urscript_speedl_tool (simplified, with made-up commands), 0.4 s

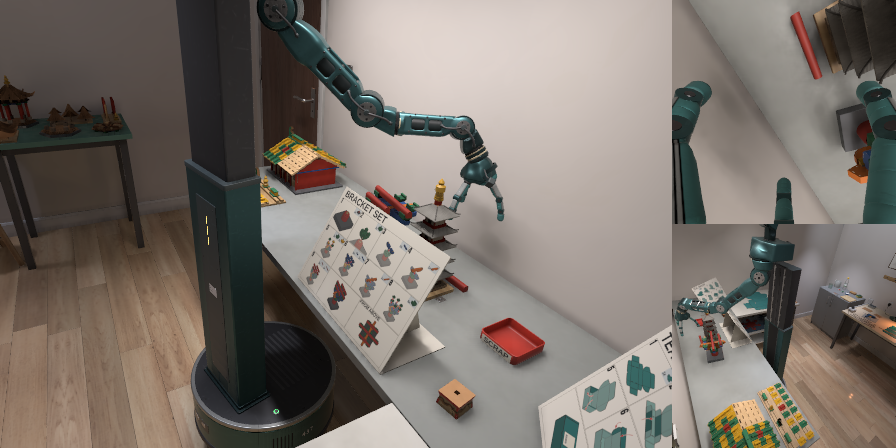R 425 528 1171, 0 100 -1, -89 0 46, 148, tips 0 -84 152, 73 42 153, -73 42 152. Base. Camera 729, 2 45 89, 100 -5 0

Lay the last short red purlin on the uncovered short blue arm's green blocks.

speedl(in_tool([0.000, -0.001, 0.104, 0.00, 0.00, 0.00]), a=5)
rq_move(0)
set_thumb([0.000, 0.000, 0.000])
set_index([0.000, 0.000, 0.000])
set_middle([0.000, 0.000, 0.000])
set_base([0.000, 0.000, 0.000])
